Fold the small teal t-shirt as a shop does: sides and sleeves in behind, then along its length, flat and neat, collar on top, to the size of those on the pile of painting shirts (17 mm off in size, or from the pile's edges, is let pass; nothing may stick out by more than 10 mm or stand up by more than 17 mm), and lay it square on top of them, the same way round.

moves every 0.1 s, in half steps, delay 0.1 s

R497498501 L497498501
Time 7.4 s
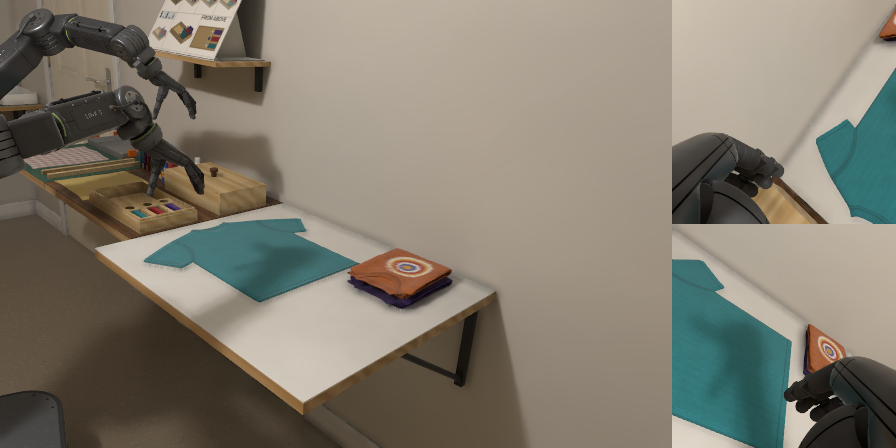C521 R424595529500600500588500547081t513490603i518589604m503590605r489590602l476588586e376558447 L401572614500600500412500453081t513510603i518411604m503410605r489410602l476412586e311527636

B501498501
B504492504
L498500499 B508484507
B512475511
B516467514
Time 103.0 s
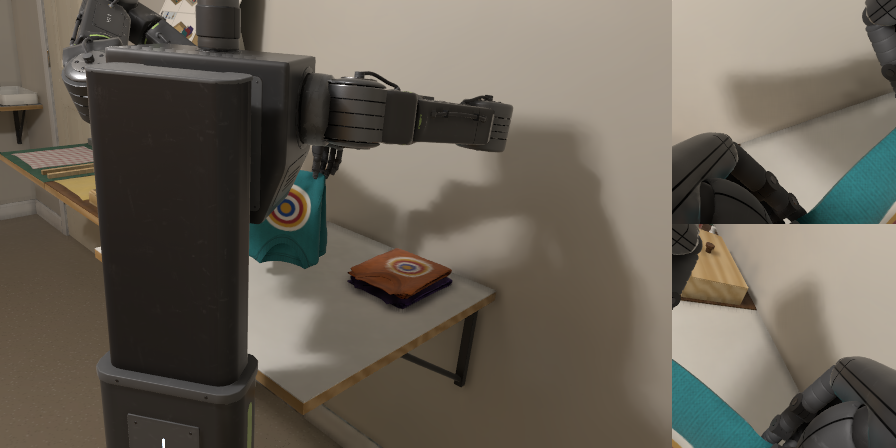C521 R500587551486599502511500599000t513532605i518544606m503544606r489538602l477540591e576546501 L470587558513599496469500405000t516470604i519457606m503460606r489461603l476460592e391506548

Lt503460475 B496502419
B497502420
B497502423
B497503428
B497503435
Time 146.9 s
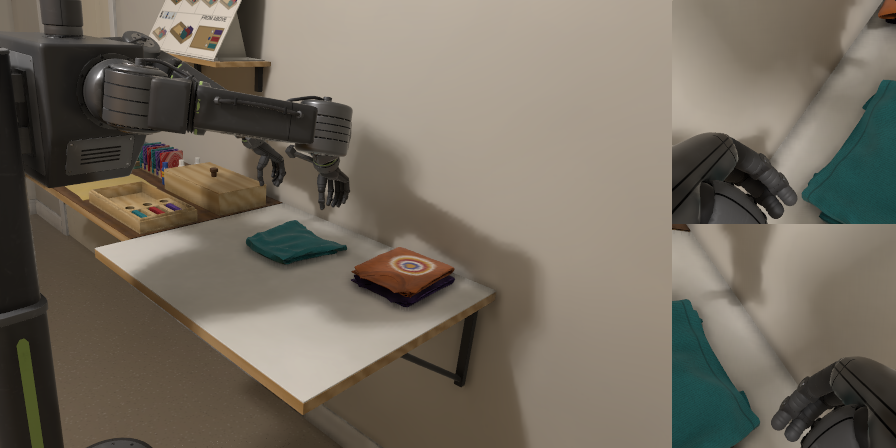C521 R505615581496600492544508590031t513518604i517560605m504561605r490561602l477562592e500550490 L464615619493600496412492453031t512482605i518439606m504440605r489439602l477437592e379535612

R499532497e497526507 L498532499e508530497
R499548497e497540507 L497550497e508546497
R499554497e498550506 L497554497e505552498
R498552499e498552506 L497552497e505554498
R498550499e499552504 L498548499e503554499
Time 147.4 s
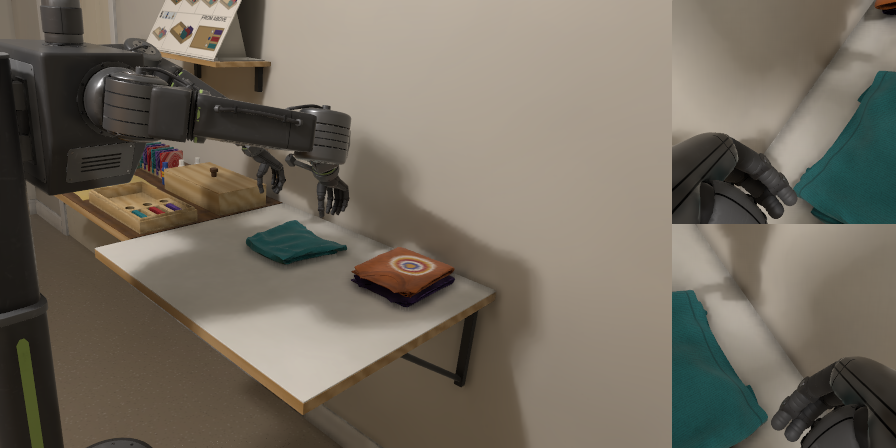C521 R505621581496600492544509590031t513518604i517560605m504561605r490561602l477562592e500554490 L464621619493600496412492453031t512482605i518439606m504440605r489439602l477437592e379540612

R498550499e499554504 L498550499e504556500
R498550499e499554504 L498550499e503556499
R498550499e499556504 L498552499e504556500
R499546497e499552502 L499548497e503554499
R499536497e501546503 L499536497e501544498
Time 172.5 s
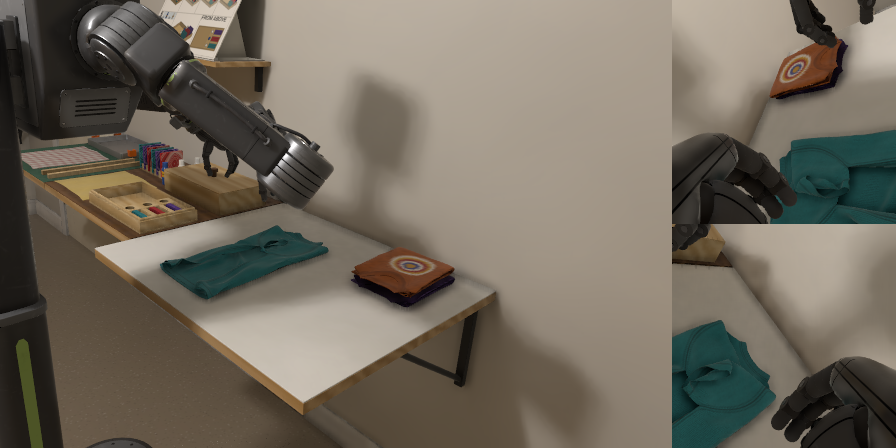C521 R473600551500600499544501590030t513518604i517561605m504561605r490561602l477563592e491561460 L437600589499600499400499500030t513482605i518440605m503440605r489439602l477437592e342554607

R549482578502508501500 L588480561501544498500
R549482578503508499500 L585480558501544498500
R547482573501508498500 L582480554501542498500
R546482571501508498500 L579480551501540498500
R541484567 L573482549501538498500
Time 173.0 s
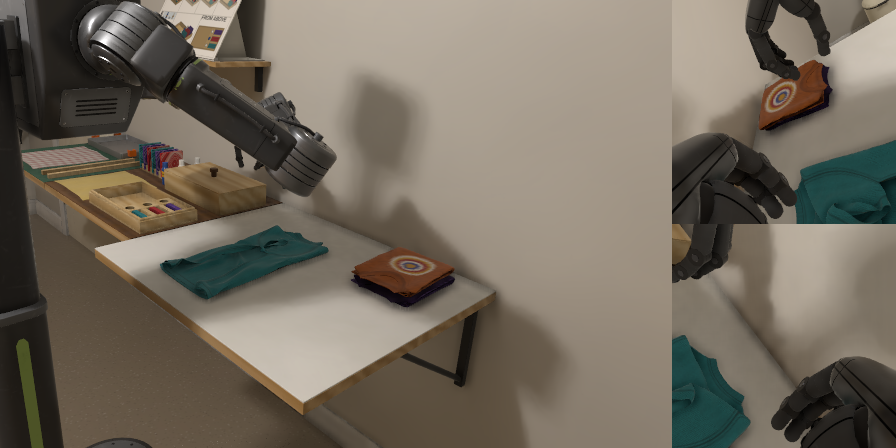C521 R483597567500600500548500588030t513518604i517561605m504561605r490561602l477563592e492560474 L454597601499600499404499529030t513482605i518440605m503440605r489439602l477437592e359551610

R539484562502506501500 L567482544501536496500
R533486553503506499500 L559486537501532496500
R528488545 L550486532501526498500
R518492530501504498500 L533490521501518498500
L517494511
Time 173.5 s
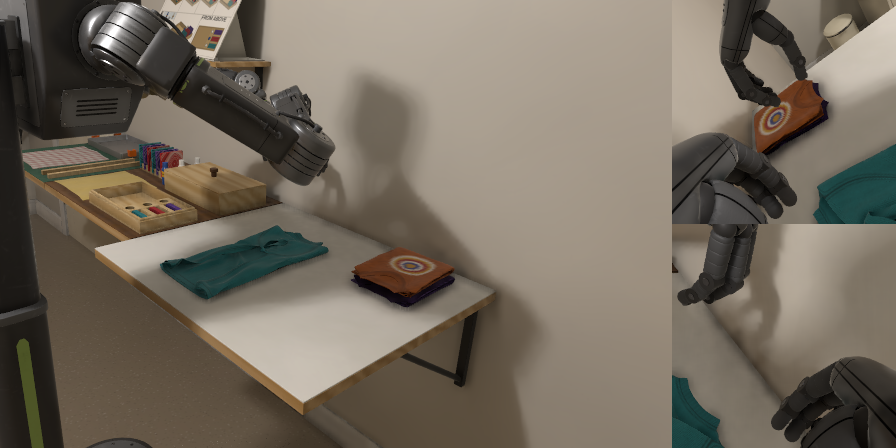C521 R491595579500600500552500586030t513518604i517561605m504561605r490561602l477563592e491559484 L468595610500600499414500551030t513482605i518440605m503440605r489439602l477437592e377548606

hold
hold
hold
hold
hold
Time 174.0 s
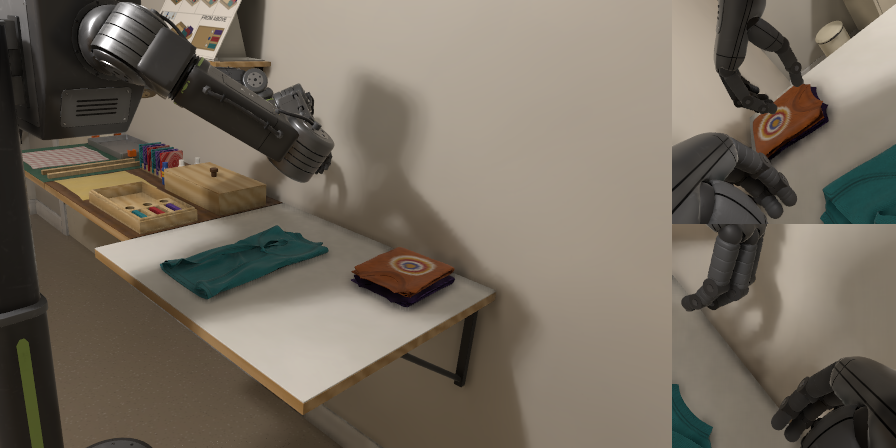C521 R492594581500600500553500585030t513518604i517561605m504561605r490561602l477563592e491558487 L470594611500600499416500555030t513482605i518440605m503440605r489439602l477437592e381547605

R499506497e501502503 L499504497e504500501
R499516497e501514503 L497516497e504512501
R499530497e501530503 L497532497e504528501
R498546499e499546502 L496548499e504546500
R498560499e497558501 L498560499e506558496
R498568499e497562501 L498566499e506562496
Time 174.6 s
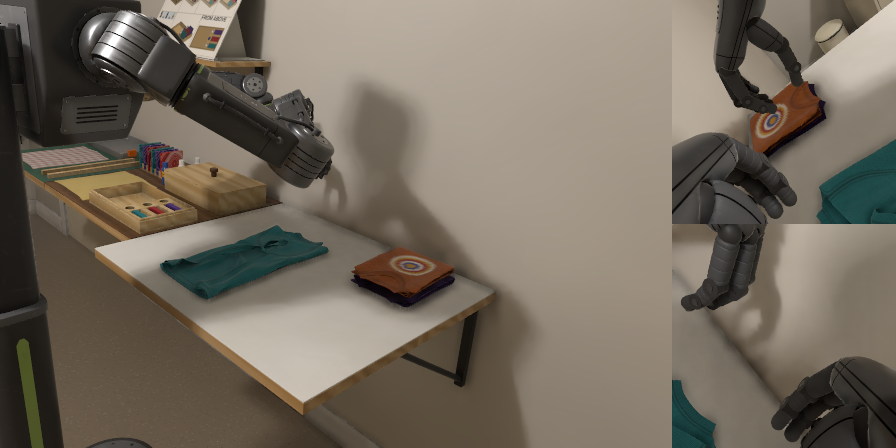C521 R492598581500600500553500585030t513518604i517561605m504561605r490561602l477563592e491562486 L470598611500600500416500555030t513482605i518440605m503440605r489439602l477437592e381550605

R498568499e497564501 L499568497e506564496
R499564497e499562502 L499564497e505562498
R499562497e499564502 L497562497e505564498
R499560497e499562502 L497560497e505562498
R498560499e499562504 L497560497e505562498
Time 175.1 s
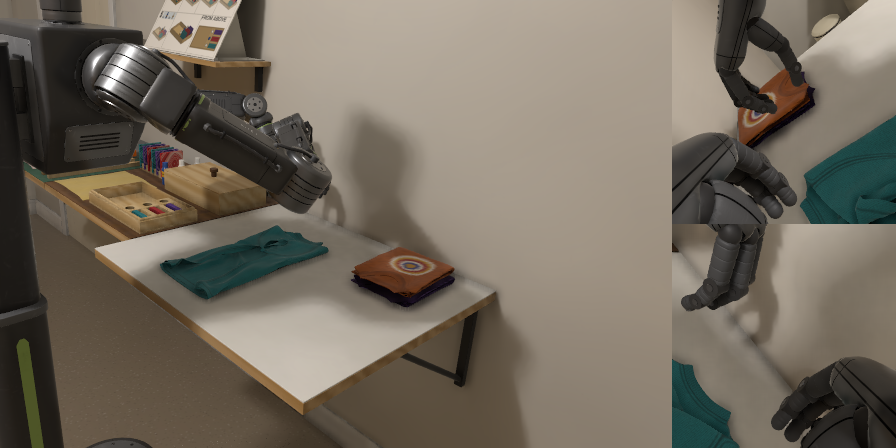C521 R492611581500600500553500585030t513518604i517561605m504561605r490561602l477563592e491574486 L470611611500600499416500554030t513482605i518440605m503440605r489439602l477437592e381562605

R498558499e499560504 L498558499e505560498
R498558499e499560502 L498558499e505560498
R498558499e499560502 L498558499e505560498
R498558499e499560502 L499558497e505560498
R499558497e499560502 L499558497e505560498
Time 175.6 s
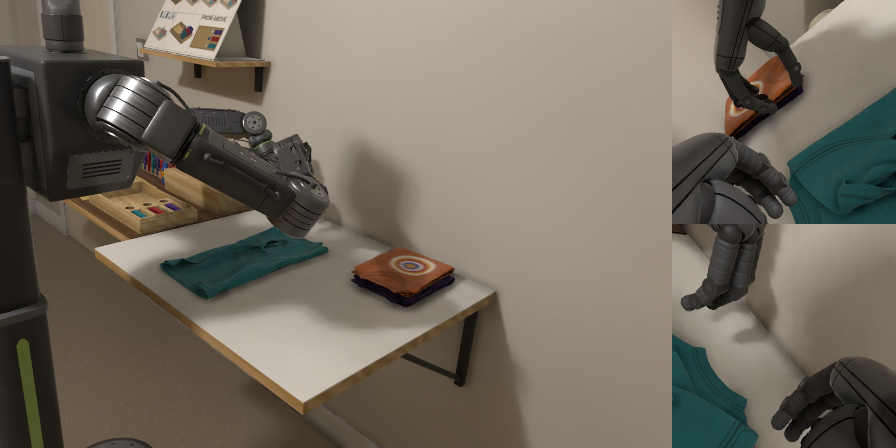C521 R492623581500600500553500585030t513518604i517561605m504561605r490561602l477563592e491586486 L470623611500600499416500555030t513482605i518440605m503440605r489439602l477437592e381574605

R499556497e499560502 L499556497e505560498
R499550497e501556503 L498550499e504556500
R498540499e503548503 L498538499e502548501
R498524499e501532503 L498524499
hold
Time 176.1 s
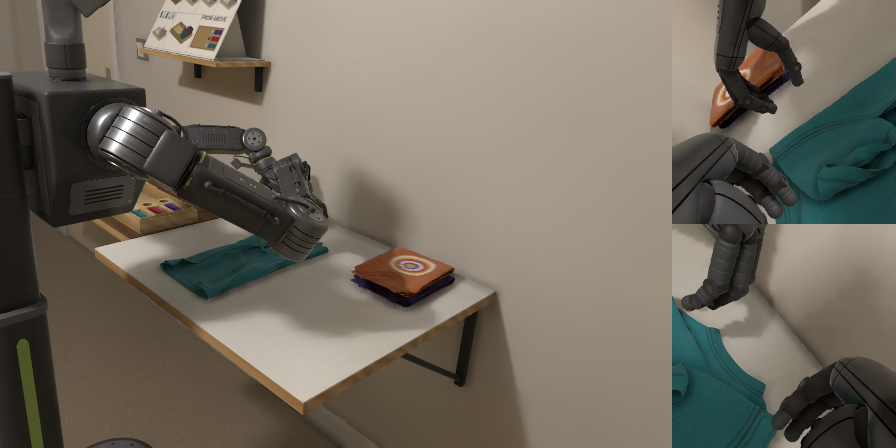C521 R492634581500600500553500585030t513518604i517561605m504561605r490561602l477563592e491597486 L470634611500600499416500554030t513482605i518440605m503440605r489439602l477437592e381585605

hold
L497500497
hold
hold
hold
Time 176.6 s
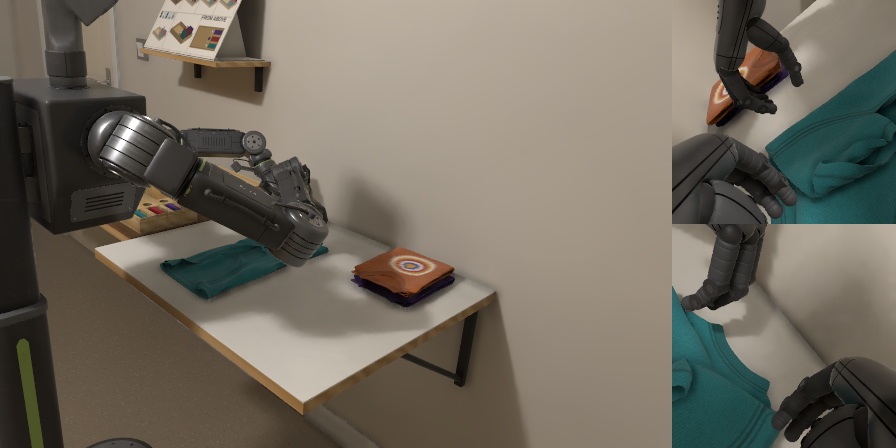C521 R492635581500600500553500585030t513518604i517561605m504561605r490561602l477563592e491599487 L470635611500600500416500555030t513482605i518440605m503440605r489439602l477437592e381587605

R496508499 L499508497
R496518499 L501518496
R496532500 L501530496
R495540502 L502536494
R493544502 L502542494502500501500
R493546502 L505544493
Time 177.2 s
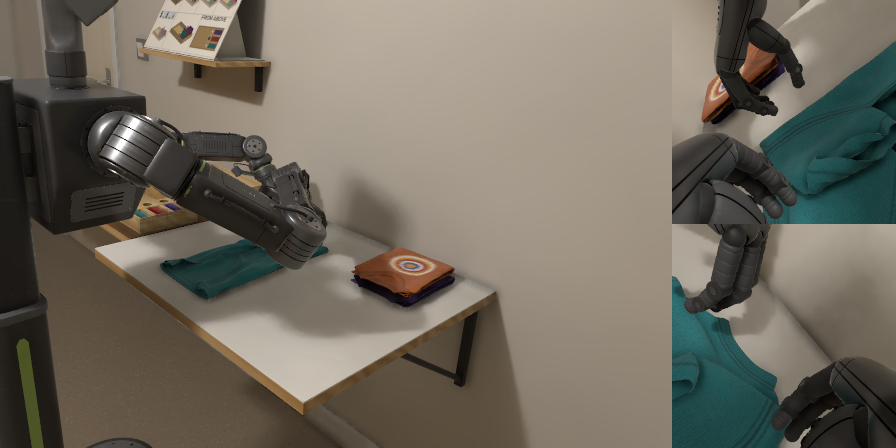C521 R492639582500600500553500585030t513518604i517561605m504561605r490561602l477563592e490601487 L470639611500600499416500555030t513482605i518440605m503440605r489439602l477437592e382589604

R492548503 L505544493
R492548503502500501500 L505544493
R493542502 L502538494
R494536500 L502532494
R496524499 L500522496
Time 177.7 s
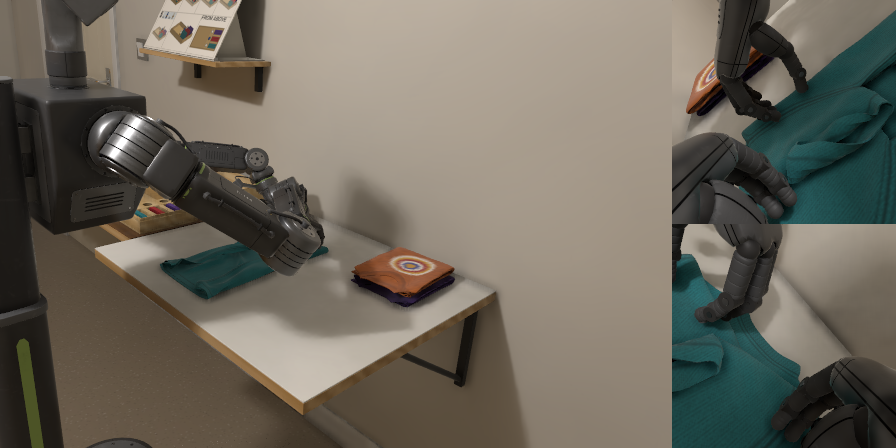C521 R491648582500600500553500585030t513518604i517561605m504561605r490561602l477563592e487604487 L472648610500600500416500555030t513482605i518440605m503440605r489439602l477437592e384592601

R498512499500500500500
hold
Lm500500501
L500502500
Li500499501
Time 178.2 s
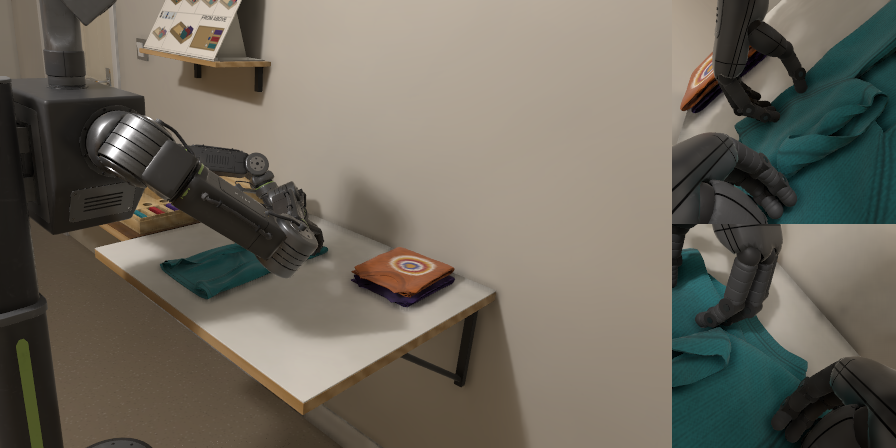C521 R491650583500600500553500585030t512518604i517560605m504561605r490561602l477563592e487605487 L472650610500600500416500555030t512482605i518440605m503440605r489439602l477437592e385593600

Ri501500501 Lt500500499m500499500
Lt500496499i500501500m500502500r500503500l500503500
Rm499500501 L497502501t500494500i500506500m500505500r500506500l500505500
L495502502t500496500l500505500
Ri500501500 L492500505t500496500i500505500m500505500r500506500l500505500
Rt501500501 L490502505t500496500i500506500m500505500r500506500l500505500
Rm500501501 L489502507t500496500i500506500m500505500r500506500l500505500
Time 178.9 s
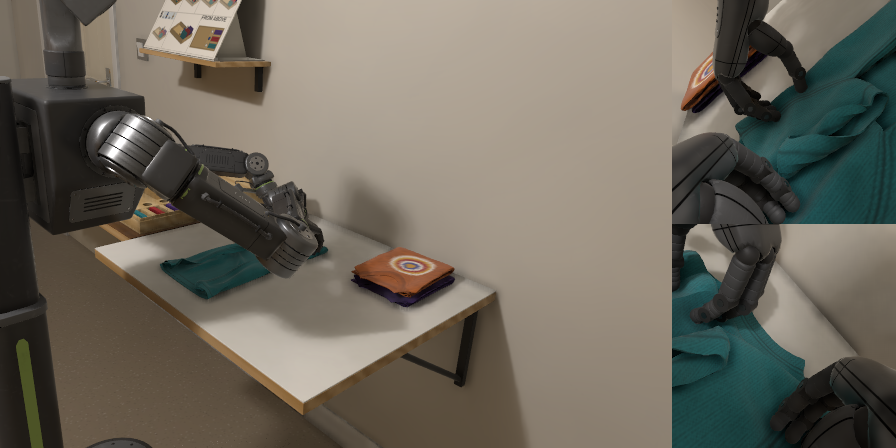C521 R491650583500600501553499585029t512518604i518560606m503560605r490561602l477563592e487605487 L472650610500600500416500555020t512478604i518445606m503445605r489445602l477443592e385593600

L489502507t500496500i500507500m500505500r500506500l500505500
Ri501502500 L489502507t500495500i500508499m500505500r500506500l500505500
L487502506i500508499m500505500r500506500l501505500
L487502506t500495500i500508499m500505500r500506499l501505500
Rt502500500 L489502507t500495500i500507499m500506500r500506499l500505500
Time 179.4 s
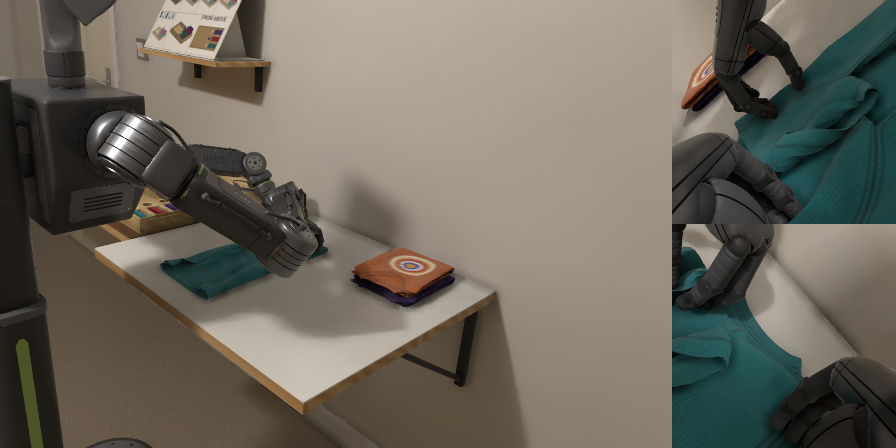C521 R491650583500600501553500585030t512518605i518561605m503560605r490561602l477563592e487605487 L470650611500600500416500555006t512471605i518453606m503452605r489455603l477451592e383594601

L491502507t500495500i500507498m500506500r500505500l500505500
Rt502499499i500501500 L492502505t500494500i500506498m500506499l500505500
Lt500493500m500507499l500505500
Ri499501501 Lt501490497m501505498
Rm500502500 Lt503473488i498514494m501510495
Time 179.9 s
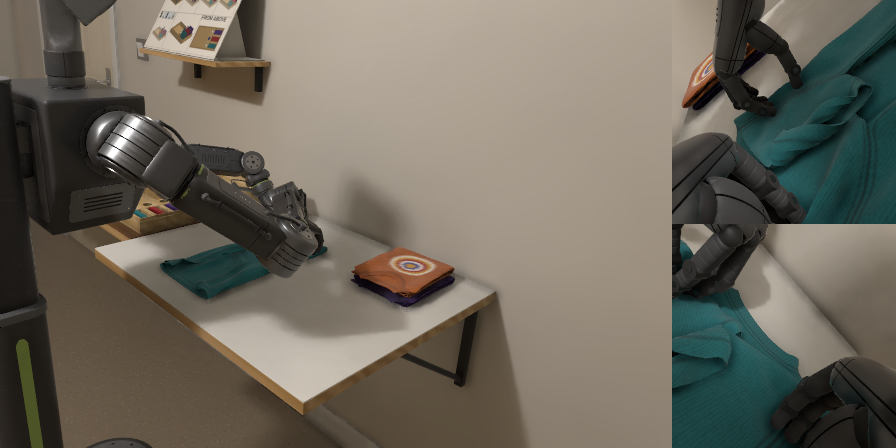C521 R491650583500600501553499585030t513518604i518561605m503560605r490561602l477563592e487605487 L469650612500600500416500555000t512469606i519457606m503457607r489461603l476459592e382594602

Lt506460476i496522489m502514492
Lt508457471i497525486m502515491
Rt501500501 Lm503514492
Li497525486
hold
Ri500502500m500501501
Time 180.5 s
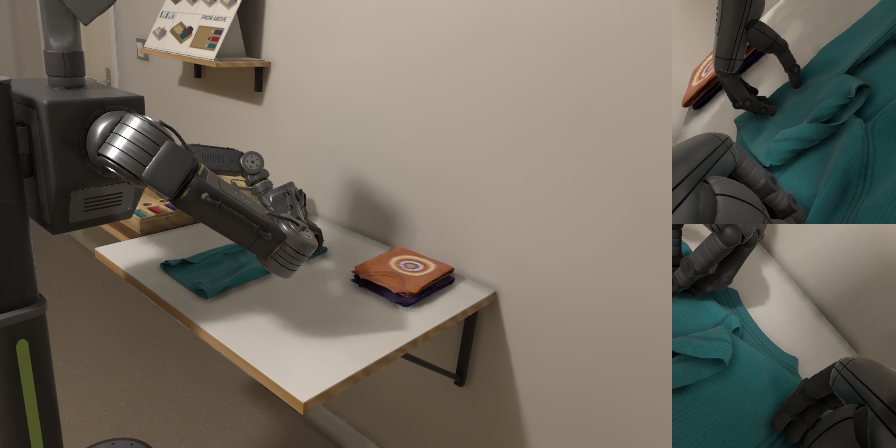C521 R490650583500600501553499585030t513518604i518561605m503561605r490561602l477563592e487605487 L468650612500600500416500555000t511466605i518457606m503458606r489462603l477461592e382594602

Rt500499500
L497502501
L498494499
L499484497
Rm501502501 L501474496
L504464495
L504462495m502514492
Rm500502501 L504466495
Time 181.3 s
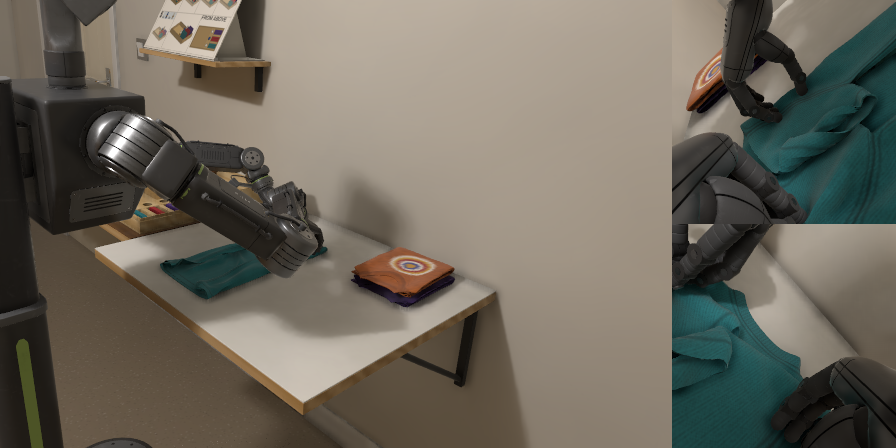C521 R490650583500600501553499585030t513518604i518561605m504560605r490561602l477563592e487605487 L469646612500600500416500555000t511465605i518457606m503458606r489462603l477461592e381593603

Ri500501500 L501476496
hold
Rt500500501
hold
hold
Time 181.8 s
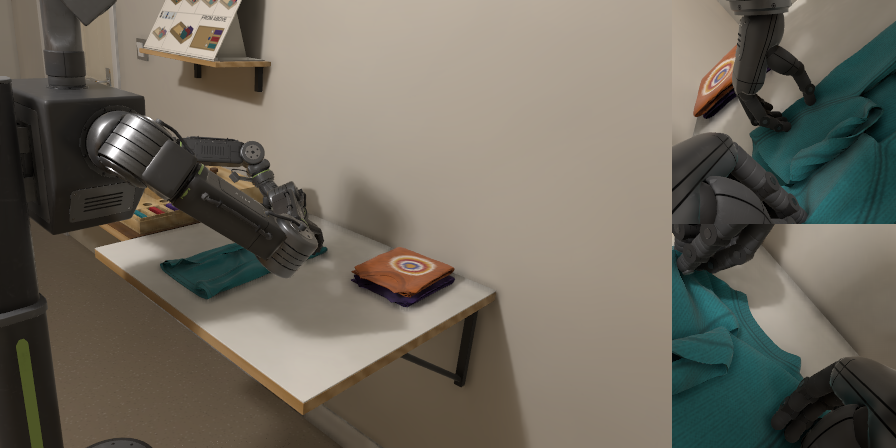C521 R490650583500600501553499585030t513518605i518561605m504561605r490561602l477563592e487605487 L469642611500600500416500555000t511465605i518457606m503458606r489462603l477461592e381591604

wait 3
Rt500499500m499502501
L502500501
hold
hold
Rm500502501
Rt501499499
hold
Ri501500500
L501494498
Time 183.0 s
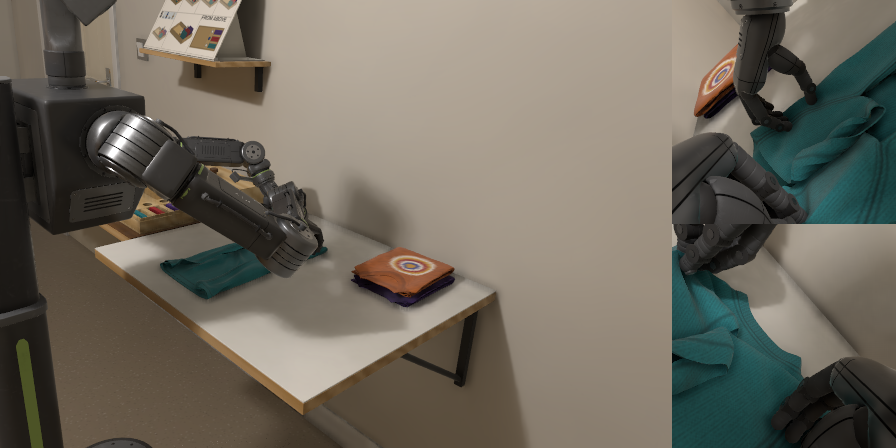C521 R490650583500600501553499585030t513518604i517561605m503560605r490561602l477563592e487605487 L469642611500600500416500555000t511465605i518457606m503458606r489462603l477461592e381591604

Rt500499500m500501501r500499500l500499500 L502486494
Rt500504500i500498500m500499500r500494500l500494500 L505476493
Rt501509499i500496499m500498499 L506466489500502500500
Rt501512498i499494499m500497499 L507460488500504500500e505478508
R497508497t501508499m500498500r500498500l500498500 L507458488
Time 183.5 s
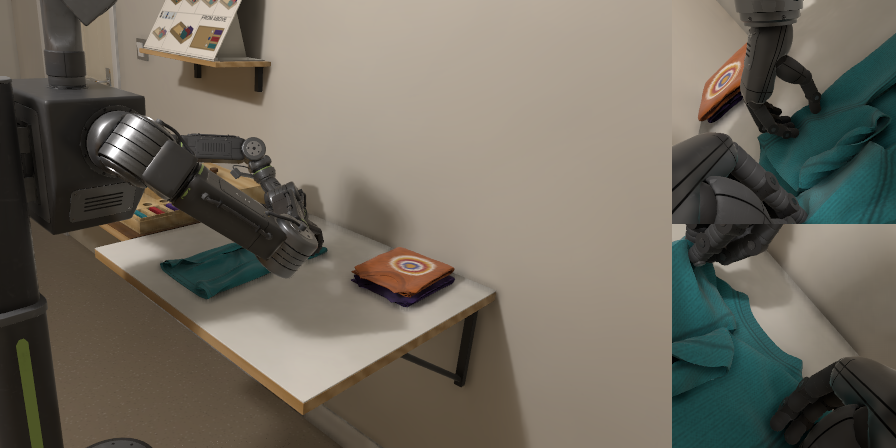C521 R491650583500600501553499585024t513522603i518558605m503559604r490556602l477558592e487605487 L470639610500600500416500555000t511465605i518457606m503458606r489462603l477461592e381590604

Rt500503500i500498500r500498500l500498500 L507458488500504500500
Rt500499501m500499501r500497500l500498500 L506460489
Rt500498501l500498500 L505468491500502500500
Rt500497501 L502480494500502500500
Ri500500501r500498500l500498500 L501490496
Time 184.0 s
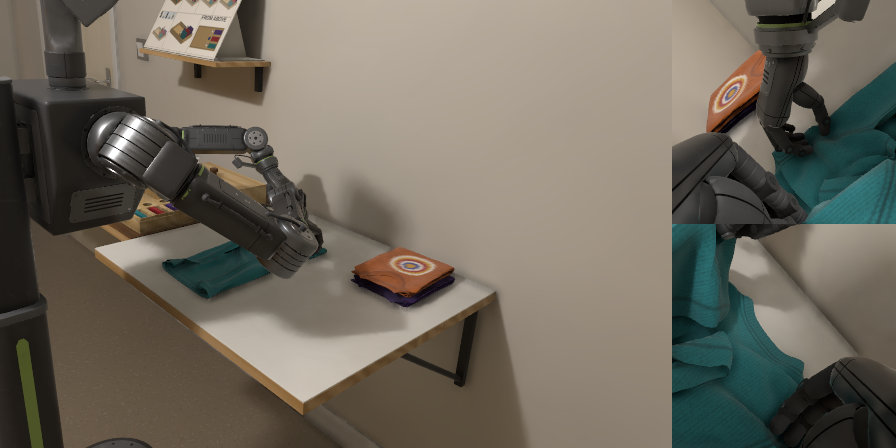C521 R490650583500600501553499585019t513525603i518556604m503557604r490553602l477555592e487606487 L471631608500600500418500557000t511465605i518457606m503458606r489462603l477461592e382586606

hold
hold
Rm500499500r500498500
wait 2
Rl500499500
Rt499497500r500500499l501500500
Rt499495501i500502501m500502501r500504500l500504500
R499506497t499493501i500505500m500505501r500509500l500510500
Rt500493501i500506500m500506501r500510500l500510500
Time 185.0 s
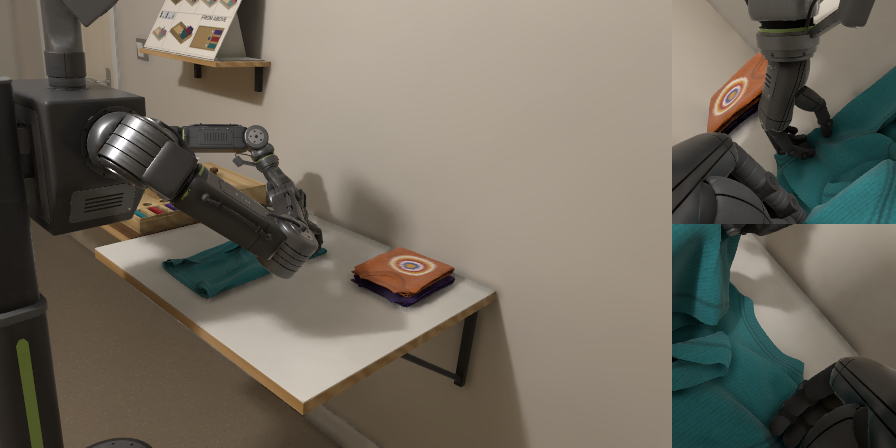C521 R490650583500600501553499585021t513523604i517556605m503557605r490552602l477554592e487606487 L472631608500600500418500557000t512465605i518457606m503458606r489462603l477461592e382586606

R499504497t500493500i500507500m500506500r500508500l500508500
Rt500493500i500506500m500506500
R498502499m500505501
Rt500494501i501504501
hold
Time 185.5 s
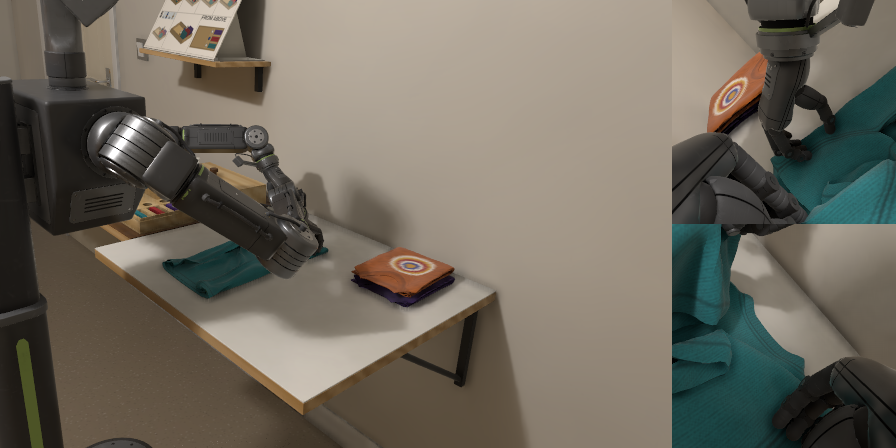C521 R490650583500600500553500585033t512517604i517563605m503563605r490563602l477565592e487605487 L472631608500600500418500557000t512465605i518457606m503458606r489462603l477461592e382586606

hold
R499502497
hold
hold
Ri500502500m500502501
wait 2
R500488496m500502501
R503474493500498500500
R506458489500496500500
R510448485500494500500t500499500i500499500m500499500e522472487 L499498497
